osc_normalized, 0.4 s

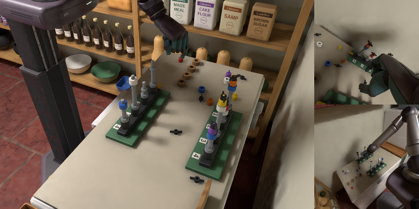R 527 74 250, 2 0 -100, 100 -2 2, 23, tips 15 20 125, 15 73 126, 6 43 74, -10 40 66, -21 39 59. Base. Camera 870 -681 739, -36 66 -66, 88 48 0

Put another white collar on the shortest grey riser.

[0.282, 0.499, -0.147, -0.006, 0.011, 0.234, 0.53, 0.000, 0.000, 0.000, 0.000, 0.000, 0.000, 0.000, 0.000, 0.000, 0.000, 0.000, 0.000, 0.000, 0.000, 0.000, 0.000, 0.000, 0.000]
